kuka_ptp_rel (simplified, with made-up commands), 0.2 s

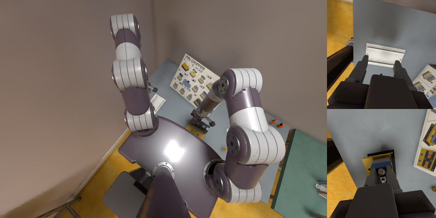R joints -36 40 32 106 -3 2 -50, 309 -5 131, 0 0 -100, 100 1 0, 27. L joints 44 35 33 113 -5 -2 51, 264 387 149, 1 0 -100, 100 0 1, 66. Torso joints 912. Base. Camera -11 35 913, 31 22 -92, 57 -82 0

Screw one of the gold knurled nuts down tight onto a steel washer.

R: PTP_REL {A1 0.54, A2 -3.20, A3 -1.14, A4 2.50, A5 1.26, A6 1.83, A7 -1.81}
L: PTP_REL {A1 -0.01, A2 -0.01, A3 -0.03, A4 0.09, A5 -0.07, A6 -0.06, A7 0.08}
